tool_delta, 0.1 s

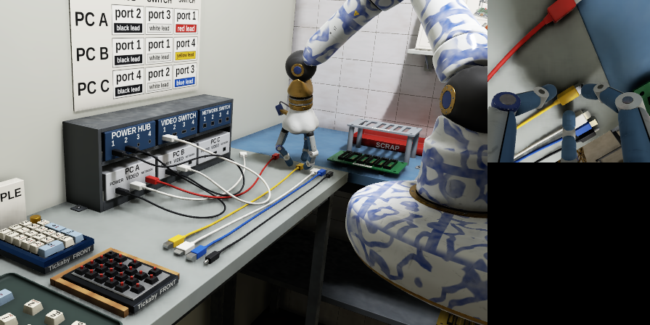R 169 359 1220, 10 98 17, 99 -11 2, 36, tips 0 -26 147, 23 13 147, -22 13 147. Base. Camera 383, 2 29 96, 100 -6 0

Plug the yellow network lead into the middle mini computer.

R499499506500500500501t500500500m500500500 B500500500
